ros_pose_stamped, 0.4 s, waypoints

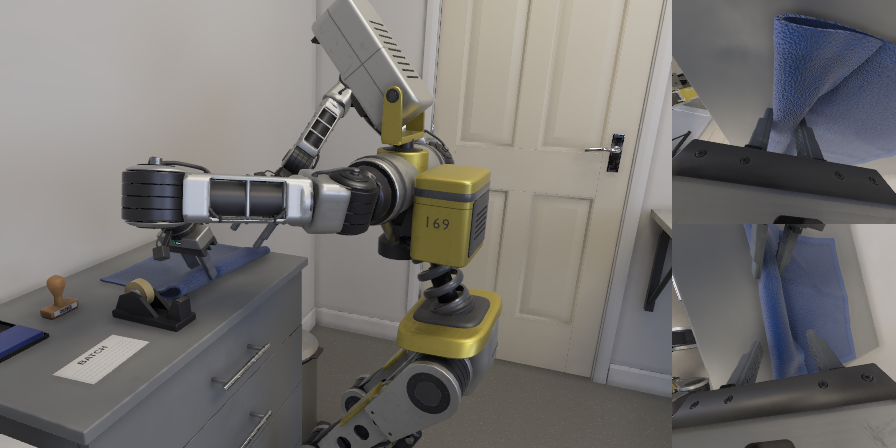R 402 50 81, 41 43 -80, 88 4 48, 62. L 418 180 28, -4 -42 -90, 100 3 -6, 30. Base. Camera -301 916 437, 45 -85 -28, -88 -48 2
right_pose: {position: {x: 0.4020, y: 0.0502, z: 0.0813}, orientation: {x: 0.618, y: 0.721, z: 0.314, w: 0.019}}
right_gripper: {position: 0.0617}
left_pose: {position: {x: 0.4176, y: 0.1804, z: 0.0280}, orientation: {x: 0.674, y: 0.706, z: -0.172, w: 0.135}}
left_gripper: {position: 0.0296}
base: {forward: 0.0000, left: 0.0000, turn_left: 0.000}

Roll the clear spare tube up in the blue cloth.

right_pose: {position: {x: 0.4047, y: 0.0589, z: 0.0699}, orientation: {x: 0.578, y: 0.709, z: 0.392, w: 0.097}}
right_gripper: {position: 0.0600}
left_pose: {position: {x: 0.4202, y: 0.1806, z: 0.0509}, orientation: {x: 0.611, y: 0.716, z: -0.336, w: -0.036}}
left_gripper: {position: 0.0197}
